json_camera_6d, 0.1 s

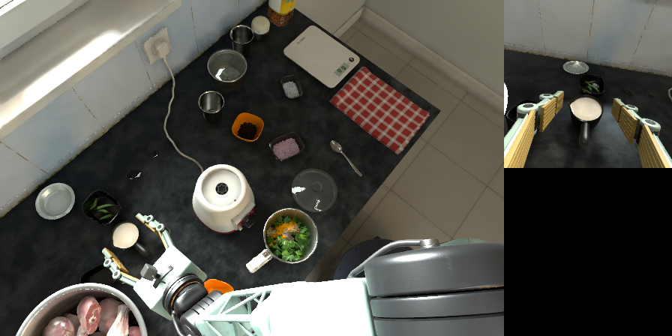R -313 178 871, -69 -34 64, 63 -71 31, 102. Base. Camera 966, 4 -36 -93
{"arm": {"position": [-0.313, 0.178, 0.871], "rotation": [-0.353, -0.614, -0.706, 0.630, -0.714, 0.306], "gripper": 0.102}, "base": [0.000, 0.000, 0.000]}

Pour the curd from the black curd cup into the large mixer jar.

{"arm": {"position": [-0.317, 0.182, 0.889], "rotation": [-0.355, -0.613, -0.706, 0.628, -0.716, 0.306], "gripper": 0.102}, "base": [0.000, 0.000, 0.000]}
